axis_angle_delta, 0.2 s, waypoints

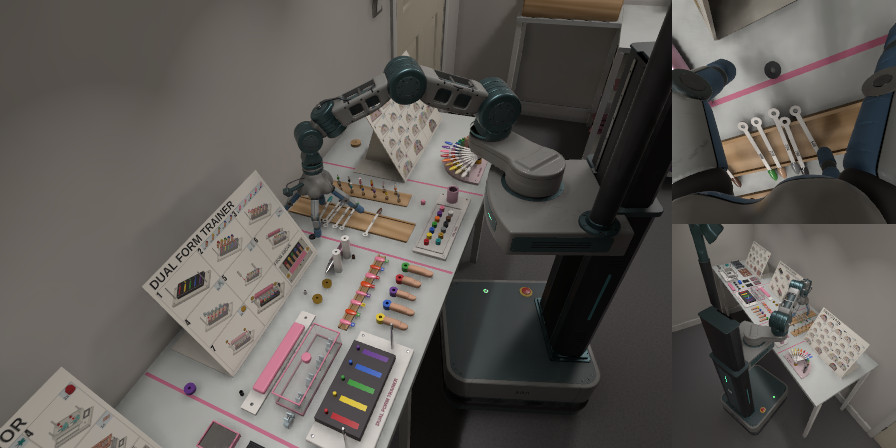R 652 13 822, -1 10 -99, 6 -99 -10, 141, tips 0 -80 157, 124 0 139, 0 80 157, -124 0 138. Base. Camera 405 1003 1721, 15 -72 -68, -99 -11 -10

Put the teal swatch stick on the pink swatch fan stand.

position: 0.0 -2.2 0.7; rotation: -0.39 0.02 -0.92 5.4; thumb: 0.0 -0.1 0.0; index: 0.0 0.0 0.0; ring: 0.1 0.0 0.0
base: 0.0 0.0 0.0
